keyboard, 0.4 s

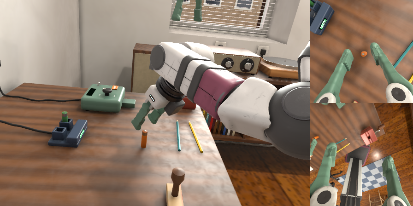R 110 40 815, 0 100 0, 71 0 71, 100. L 4 279 537, -38 85 37, 71 0 71, 40. Camera 1111, 4 39 92, 100 -10 0

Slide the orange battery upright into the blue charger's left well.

L> a1 f30 s1 x8
